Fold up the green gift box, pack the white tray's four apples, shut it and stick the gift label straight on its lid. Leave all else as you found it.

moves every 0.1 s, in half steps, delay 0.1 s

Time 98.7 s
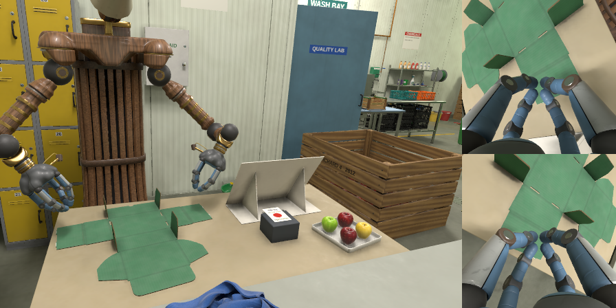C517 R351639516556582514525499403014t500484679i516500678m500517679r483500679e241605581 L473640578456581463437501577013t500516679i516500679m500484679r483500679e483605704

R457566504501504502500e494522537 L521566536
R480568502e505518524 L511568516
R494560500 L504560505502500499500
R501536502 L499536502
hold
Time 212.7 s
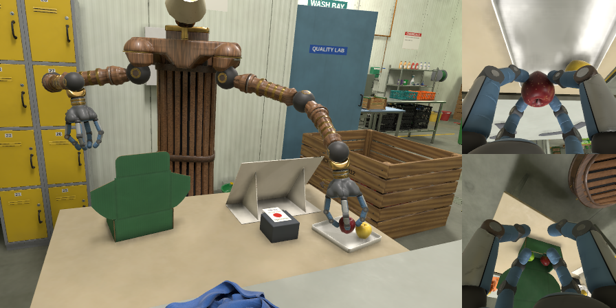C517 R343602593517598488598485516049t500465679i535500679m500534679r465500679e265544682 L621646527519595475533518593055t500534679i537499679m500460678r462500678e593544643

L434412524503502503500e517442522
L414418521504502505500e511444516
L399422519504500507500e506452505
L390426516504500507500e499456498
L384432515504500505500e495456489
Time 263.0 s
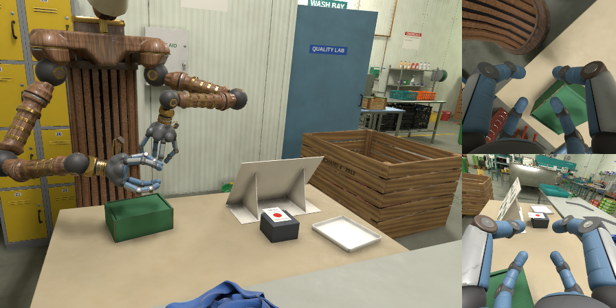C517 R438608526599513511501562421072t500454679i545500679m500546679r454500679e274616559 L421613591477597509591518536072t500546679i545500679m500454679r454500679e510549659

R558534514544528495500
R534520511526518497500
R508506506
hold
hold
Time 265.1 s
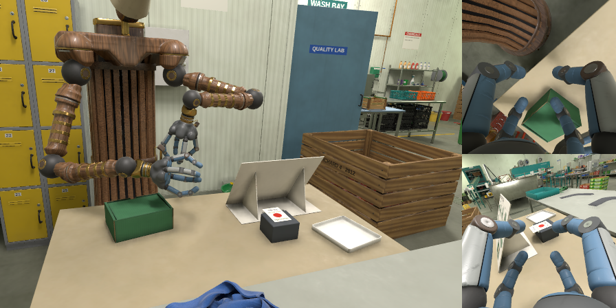C517 R475614543600508495491583445072t500454679i545500679m500546679r454500679e309626586 L446613606476597510591519536072t500546679i545500679m500454679r454500679e534550674

B498536500
B499524500
B500512500
hold
hold
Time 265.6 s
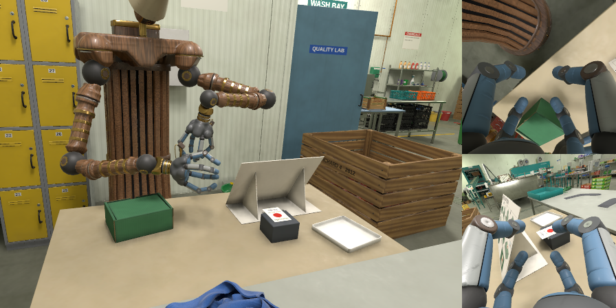C517 R490614552600508495490583444072t500454679i545500679m500546679r454500679e324626595 L461613616476597510591519536072t500546679i545500679m500454679r454500679e549550682

hold
hold
hold
hold
hold
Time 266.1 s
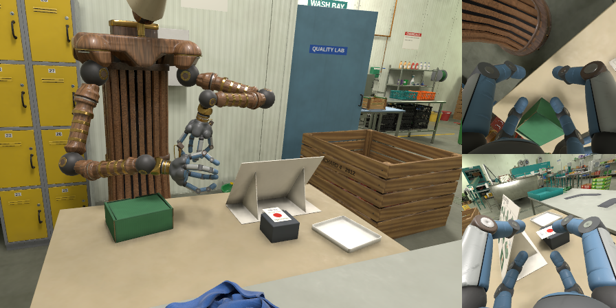C517 R489614552600508495491583445072t500454679i545500679m500546679r454500679e324626595 L460613615476597510591518536072t500546679i545500679m500454679r454500679e549550682

hold
hold
Re490486474
Re478468446
Re474456433
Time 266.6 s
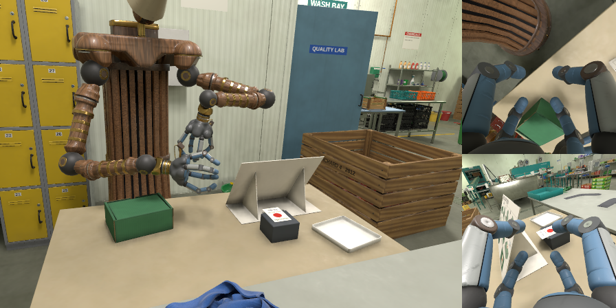C517 R489614552600508495491583445072t500454679i545500679m500546679r454500679e323625593 L460613615476597510591519536072t500546679i545500679m500454679r454500679e549550682

Re478452431
Re482454439
Re488456445
Re492460450
Re493464456
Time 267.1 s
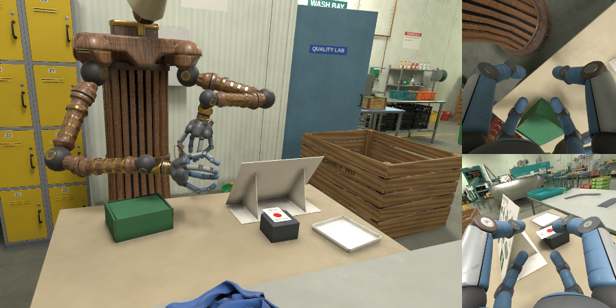C517 R489614552600508495490583445072t500454679i545500679m500546679r454500679e316612576 L460613615476597510591518536072t500546679i545500679m500454679r454500679e549550683

Re498468463
Re499472469
Re500476473
Re501478477
Re502480479
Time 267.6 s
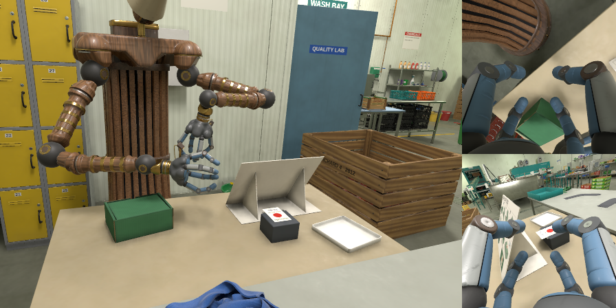C517 R489614552600508495491583445072t500454679i545500679m500546679r454500679e315607570 L460613615476597510591518536072t500546679i545500679m500454679r454500679e549550682

hold
Re501484483
hold
hold
hold
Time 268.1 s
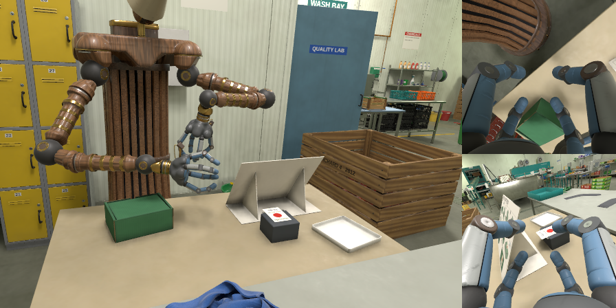C517 R489614552600508495491583445072t500454679i545500679m500546679r454500679e315603566 L460613615476597510591518536072t500546679i545500679m500454679r454500679e549550682

R502502501t500501500r501500500
R528520496t500507500i494500500m500494500r507500500
R555540488t500512500i489500500m500488500r512500500
R567550487500498500500t500505500i496500500m500495500r504500500
R567552487t500507498i490500497m500490497r510500497
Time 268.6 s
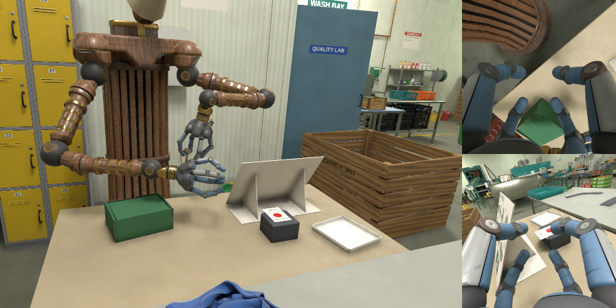C517 R497620550600508496491583445057t500462679i539500679m500539679r462500679e322604565 L460613615477597510591518536072t500546679i545500679m500454679r454500679e549550682

R568548489499500502500t500503500i498500500m500498500r503500500
R569546492t500504499i495500499m500495499r506500499e585490490
R568544497t500509496i487500495m500487495r514500494e588488493
R575544501t500499500i501500500m500501500r500499500e595494503
R575540515500502500500t500504499i494500498m500495498r506500498e591512525
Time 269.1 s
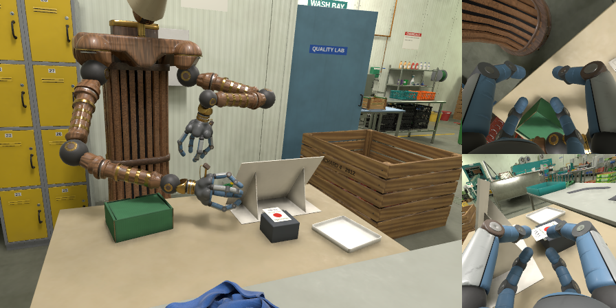C517 R517633548600509497491583444039t500470676i528500676m500529676r473500676e344601561 L460613615477597510592518536072t500546679i545500679m500454679r454500679e549550682

R566534525499504498500t500496503i506500504m500506504r492500504e577524542
R537520520t500501500i498500500m500498500r501500500e547520532
Rt500497501i505500502m500504502r494500502
Rt500498501
hold
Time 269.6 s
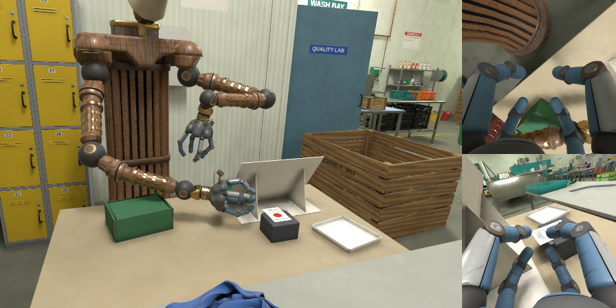C517 R529640551600508495491583444044t500468678i531500678m500532678r469500678e359604567 L460613615476597510591519536072t500546679i545500679m500454679r454500679e549550682

hold
hold
R516524497502498499500t500505500i496500501m500496501r504500501
R532546495504494499500
R534542494t500506500i495500500m500495500r505500500
